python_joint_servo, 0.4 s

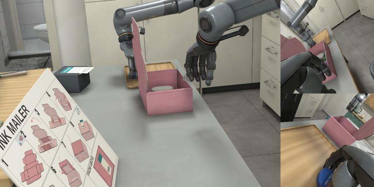R joints 38 34 -23 51 80 -91 -106, 565 -298 801, 1 1 -100, -30 95 1, 44, tips 15 14 123, 26 72 125, 6 76 124, -14 68 121. L joints 16 89 -49 142 74 -34 -19, 360 171 917, 0 0 -100, -28 96 0, 31, tips 17 -23 124, 26 -71 124, 6 -71 124, -15 -71 121. Torso joints 727. Base. Camera 555 1355 1321, 0 -94 -35, -100 3 -7
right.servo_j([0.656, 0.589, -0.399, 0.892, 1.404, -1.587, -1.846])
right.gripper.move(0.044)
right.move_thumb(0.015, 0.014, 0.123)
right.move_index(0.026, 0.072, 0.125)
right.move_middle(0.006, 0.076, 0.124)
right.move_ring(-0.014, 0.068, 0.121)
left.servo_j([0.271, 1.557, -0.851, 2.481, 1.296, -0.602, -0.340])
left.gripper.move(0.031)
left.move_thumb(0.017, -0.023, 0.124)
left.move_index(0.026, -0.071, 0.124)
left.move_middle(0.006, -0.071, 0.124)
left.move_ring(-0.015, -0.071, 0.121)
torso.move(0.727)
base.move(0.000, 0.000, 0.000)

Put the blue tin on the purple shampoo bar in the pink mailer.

right.servo_j([0.619, 0.637, -0.364, 1.037, 1.421, -1.639, -1.758])
right.gripper.move(0.029)
right.move_thumb(0.020, 0.039, 0.118)
right.move_index(0.025, 0.056, 0.121)
right.move_middle(0.006, 0.066, 0.122)
right.move_ring(-0.015, 0.067, 0.121)
left.move_index(0.025, -0.071, 0.124)
left.move_ring(-0.014, -0.071, 0.121)
